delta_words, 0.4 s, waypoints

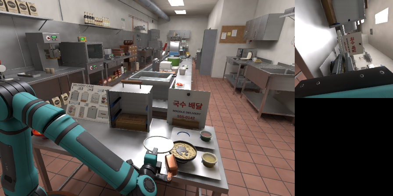R 42 502 577, 26 8 96, 2 -100 8, 9. Base. Camera 634, 0 36 93, 100 -1 0

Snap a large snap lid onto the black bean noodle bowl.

R right 105 up 15 away 5 tipaway 0 close 9 B500500500
